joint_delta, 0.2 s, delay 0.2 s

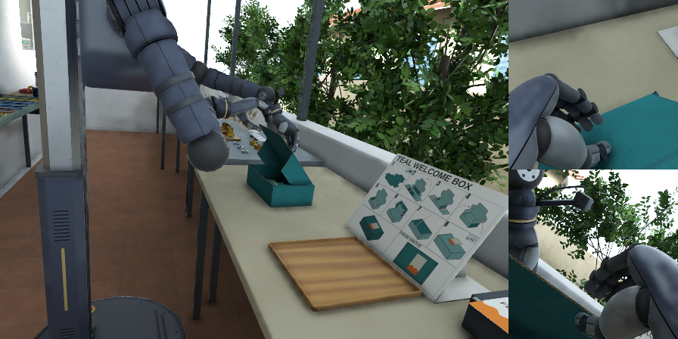R joints 27 22 -76 121 -52 -83 72, 478 -10 1063, 77 -1 -64, 64 7 77, 25, tips 15 27 125, 21 67 126, 4 67 125, -12 67 122, -28 69 109. L joints 62 31 -79 78 71 -43 53, 611 46 966, -23 -52 -82, -97 11 21, 20, tips 15 -29 125, 21 -64 126, 4 -64 126, -13 -65 122, -27 -67 109. Torso joints 826. Base. Camera 35 -1048 1234, 37 89 -28, 93 -35 11

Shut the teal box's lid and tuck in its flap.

R513462495458505510487501t500500500i500500500m500500500r500500500l500500500 L500500500500499501501501t500501500i500501500m500499500r500500500l500500500 B500500500
